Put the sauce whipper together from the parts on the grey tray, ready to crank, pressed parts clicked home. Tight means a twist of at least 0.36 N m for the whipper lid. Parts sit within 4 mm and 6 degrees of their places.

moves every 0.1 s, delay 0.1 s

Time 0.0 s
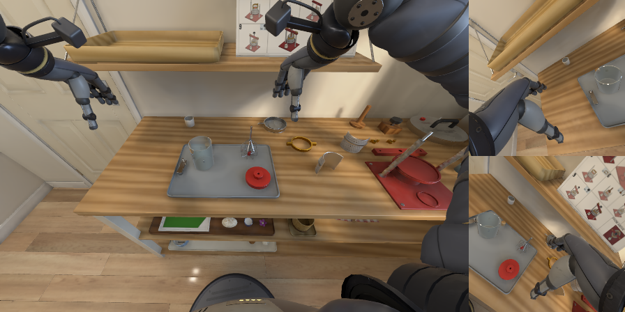C546 R533548340500600500485500599096t515488623i521606624m504606625r487607622l472604602e611530300 L418552338500600500515500401096t515512623i521394624m504394625r487393622l472396602e372544264

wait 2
Ri501500500r500489501l500498501
Ri502500500m501500500r500458494l502476507
Rm502500500r502437467l506446496
Rm502500500r503452448l507440467
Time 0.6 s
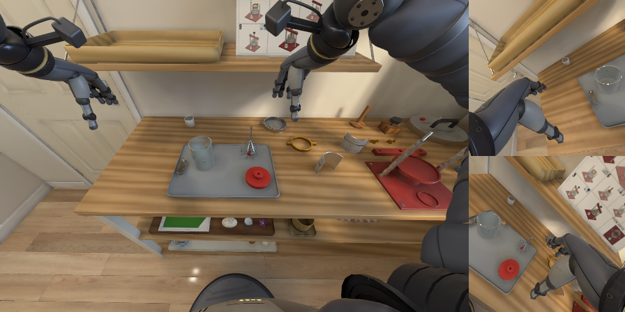C546 R533548340500600500485500599096t515488623i523605624m505606625r487574619l473587608e611530300 L418552338500600500515500401096t515512623i521394624m504394625r487393622l472396602e372544264

Ri501500500l505464455
Rl501491467
Rl500501485
Rr500500498l500501496
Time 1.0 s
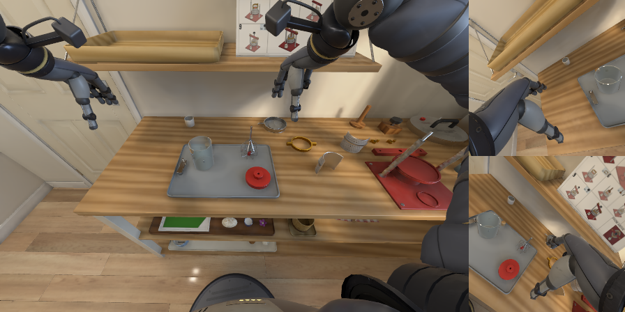C546 R533548340500600500485500599096t515488623i524605624m506606625r490540570l479538562e611530300 L418552338500600500515500401096t515512623i521394624m504394625r487393622l472396602e372544264

Rr500500496l500501497 Lt500501499i500498499
Rr500500498 Lt500508497i500491496m500495498r500498499
Rr500500498 Lt499515492i500484491m500490494r500492495l499495497
Lt500520487i500479485m500482487r500485490l499489492
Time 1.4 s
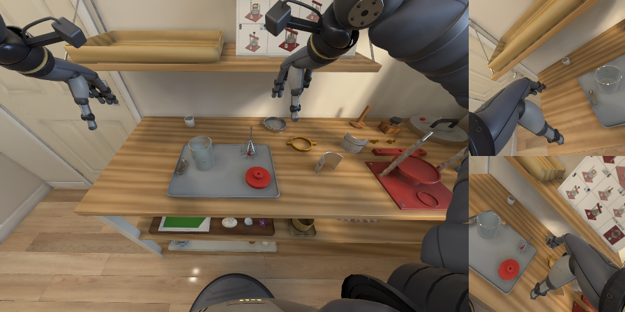C546 R533548340500600500485500599096t515488623i524605624m506606625r490540568l478539560e611530300 L418552338500600500515500401096t515517621i521391623m504391624r487392621l472395602e372544264

Lt501516487i500484488m500482486r500483488l498483485
Lt500509491i500490490r500489492l499487488
Lm500494495r500492494
Lt500501498r500494495l499496495
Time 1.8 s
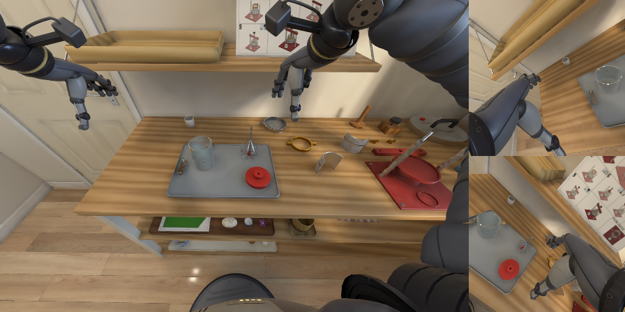C546 R533548340500600500485500599096t515488623i524605624m506606625r490540567l478539559e611530300 L418552338500600500515500401096t515536607i521371609m504371609r487374609l470378588e372544264

Rt500501500i500499500m500499500 Lt500499501i500502501m500500501r500498499l500499499
R498506506500498500500t500509501i500488501m500491500 L503507503501500495500t500492507i500512509m500509508r500511509l502508508
R495515516500496500500t500512501i500485501m500488500 L506518508502500488500t500488510i500513511m500512510r500513510l502510510
R491523525500494500500t500514501i500487500m500488500 L508526512502500484500t500489508i500506504m500511508r500507505l501504504
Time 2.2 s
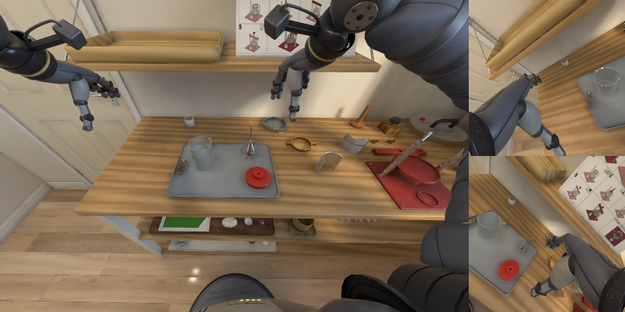C546 R533550342500600500483500599090t515493624i524597625m506600625r490540567l478539559e610531300 L419555340506600501514500401096t515531611i521377613m504375614r487377612l471381591e372545264

R488529531500493500500t500511500i500489500m500488500 L509529513502500482500i500505503r500504502l500503503
R488532534500492500500t500511500i500488500m500488500 L510529513503500481500t500501500i500505502m500500499r500502501
R489532534501492500500t500513500i500488500m500488500 L510529512503500482500t500495502i500510505m500502500
R489532533501492500500t500512500i500488500m500488500 L510529511503499482500t500502499i500500501m500501501
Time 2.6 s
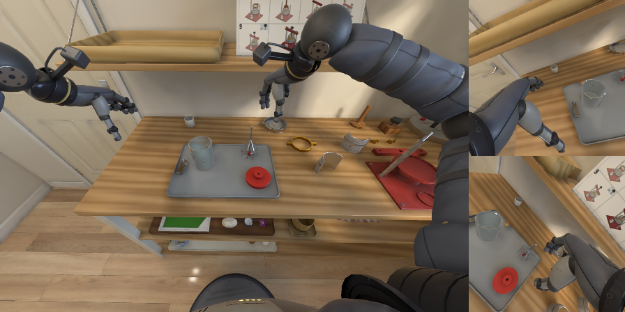C546 R528563356500600499472501596059t515509624i524581625m506584625r490540567l478539559e608537304 L425567345532595504514500401096t515524617i521386619m504383618r487383615l471386595e370554259

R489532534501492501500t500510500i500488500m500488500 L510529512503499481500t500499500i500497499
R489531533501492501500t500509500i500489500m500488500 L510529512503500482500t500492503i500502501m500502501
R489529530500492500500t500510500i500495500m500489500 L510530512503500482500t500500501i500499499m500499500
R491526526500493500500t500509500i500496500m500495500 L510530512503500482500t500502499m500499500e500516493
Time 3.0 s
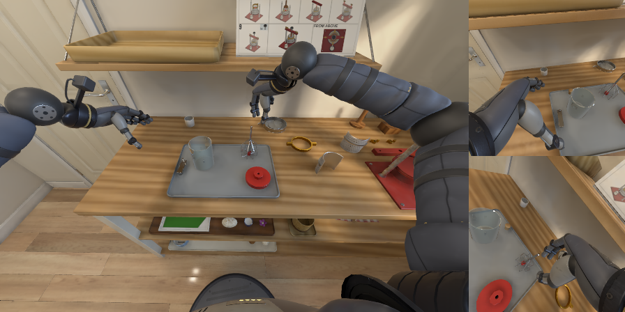C546 R523577370500600499461500592030t515522625i524566626m506569626r490540567l478539559e603545310 L430580351557582508514500401096t515518619i521387620m504385620r487383615l471387596e368563255

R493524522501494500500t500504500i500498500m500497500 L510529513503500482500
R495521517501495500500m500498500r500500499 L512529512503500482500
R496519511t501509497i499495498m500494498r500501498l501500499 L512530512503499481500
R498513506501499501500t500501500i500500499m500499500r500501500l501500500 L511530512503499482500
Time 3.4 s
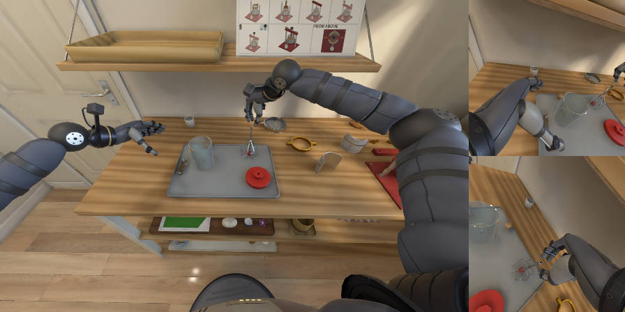C546 R520588380500600499453501588017t515530624i523562625m506563625r490540566l479539559e597551314 L436594357580559512514500401096t515522617i521385618m504383620r487383615l471387596e370574253

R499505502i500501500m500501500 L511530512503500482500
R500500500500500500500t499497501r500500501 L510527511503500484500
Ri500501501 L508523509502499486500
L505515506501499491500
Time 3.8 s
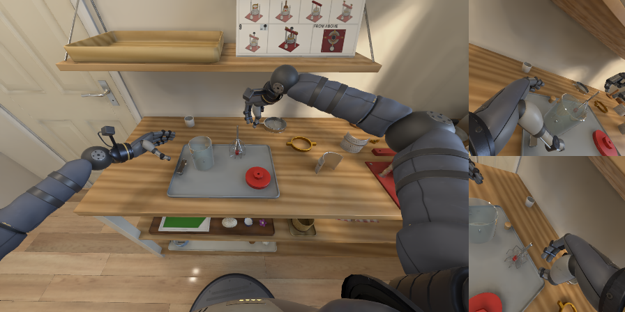C546 R519590380500600500452500588018t515530624i523563625m506563625r490541566l479539559e597552314 L441604362591540513514500401096t515522617i521385618m504383620r487383615l471387596e375586255

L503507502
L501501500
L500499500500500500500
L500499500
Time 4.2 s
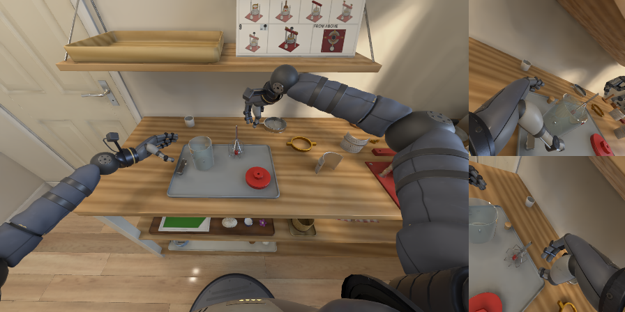C546 R519590380500600500452500588019t515530624i523564626m506563625r490540566l479539559e597552314 L442607363593534514515500401096t515522617i521385618m504383620r487383615l471387596e378592255

hold
R492498500
R480495501
R473493503
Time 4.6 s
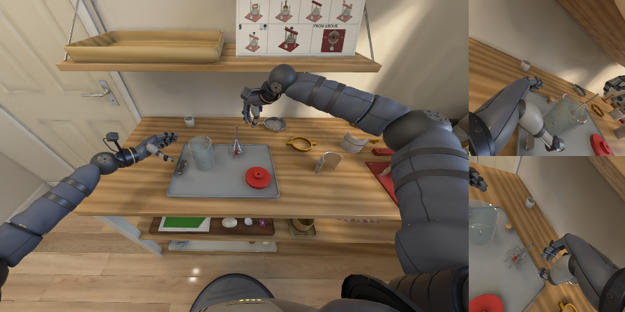C546 R516589380500600500452500588019t515530624i523564626m506563625r490540566l479539559e596551314 L442607363593534514515500401096t515522617i521385618m504383620r487383615l471387596e378592255

R471493503
R476498502
R484506502
R492508501
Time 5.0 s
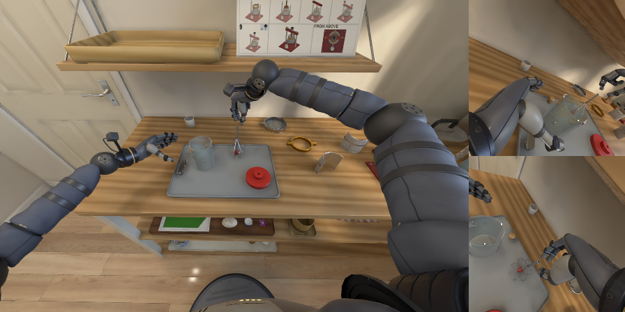C546 R506588382500600500452500588019t515530624i523564626m506563625r490540566l479539559e587550319 L442607363593534514515500401096t515522617i521385618m504383620r487383615l471387596e379592255

hold
hold
R500501499
R500508499
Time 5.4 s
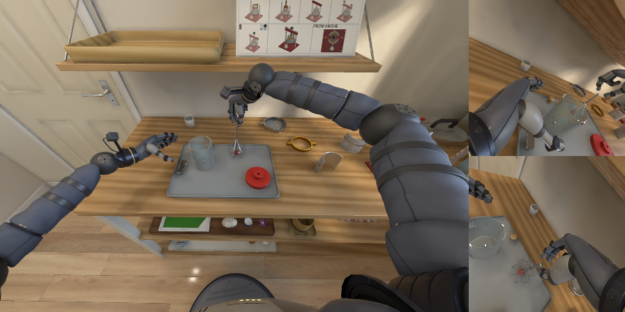C546 R504590382500600500452500588019t515530624i523564626m506563625r490540566l479539559e585551319 L442607363593534514515500401096t515522617i521385618m504383620r487383615l471387596e378592255

R500517500
R501521500
R500521500
R500519500
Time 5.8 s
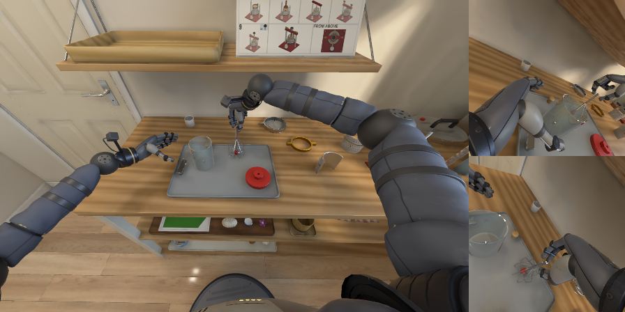C546 R504597382500600500452500588019t515530624i523564626m506563625r490540566l479539559e585554319 L442607363593534514515500401096t515522617i521385618m504383620r487383615l471387596e378592255

R500517499
R500513500
R500510500
hold
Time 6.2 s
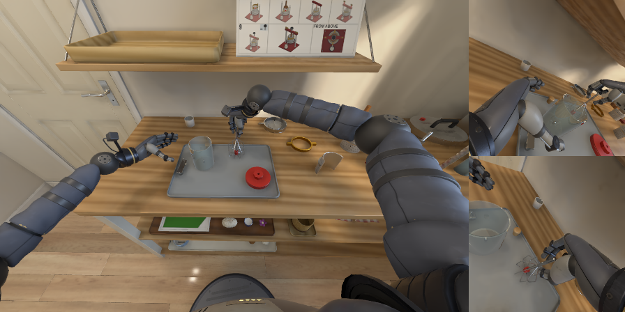C546 R504604382500600500452500588019t515530624i523564626m506563625r490540566l479539559e585557319 L442607363593534514515500401096t515522617i521385618m504383620r487383615l471387596e378592255

R500501500
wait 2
Rt500504500i500495500m500496500
Rt500505500
Rt500505500i500494500m500495500
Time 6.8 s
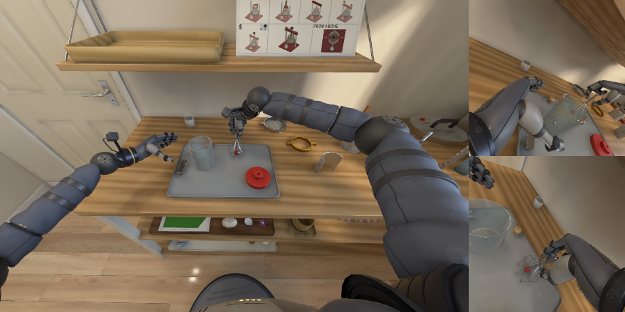C546 R504604382500600500452500588017t515531624i523563626m506563625r490540566l479539559e585558319 L442607363593534514515500401096t515522617i521385618m504383620r487383615l471387596e378592255

Rt500504500i500494500m500495500
Rt500504500i500494500m500495500
Rt500504500i500494500m500495500
Rt500504500m500495500
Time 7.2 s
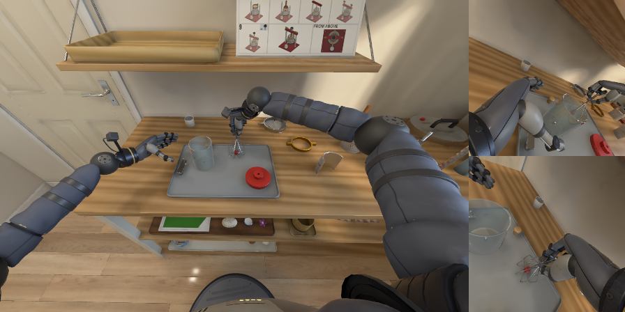C546 R504604382500600500452500588004t515537624i524555626m506556625r490540566l479539559e585558319 L442607363593534514515500401096t515522617i521385618m504383620r487383615l471387596e378592255

Rt500501499i500498499m500499499
R500499499t500503499i499498499r500500498l500500499
R500496498t500505498i500498499m500498499r500500497l500500498
R500492497t500505499l500500498
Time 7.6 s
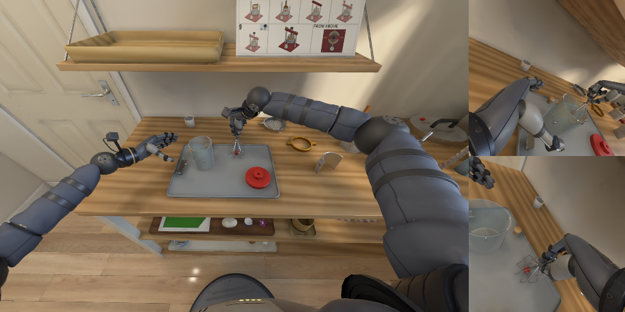C546 R504604381500600500452500588000t515538624i524552626m506555625r490540565l479539559e585557319 L442607363593534514515500401096t515522617i521385618m504383620r487383615l471387596e378592255

R499486494t500504499r500500498l500500498
R498481490m500497499
R497476485r500501498e504486500
R496472481e505484498
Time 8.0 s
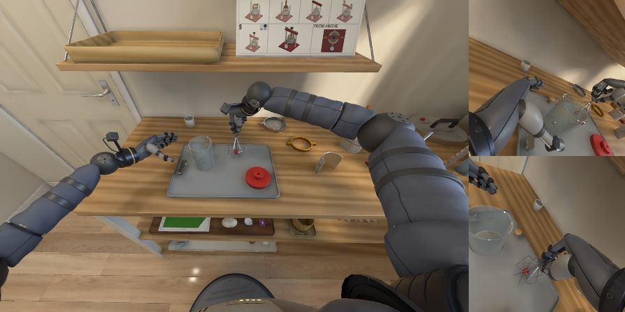C546 R503599379500600500452500588000t515539624i524551625m506554626r490540563l479539557e586555319 L442607363593534514515500401096t515522617i521385618m504383620r487383615l471387596e378592255

R495467477e504483498
R493463474e502479498
R490462472e498479499
R486463471
